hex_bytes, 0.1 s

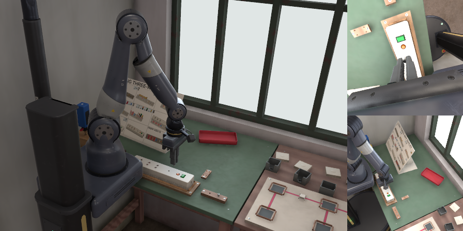R 24 775 1153, 0 100 0, -49 0 -87, 8. Base. Camera 882, 1 45 89, 100 -3 0

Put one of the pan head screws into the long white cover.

7B580583C800800800F1A800800800
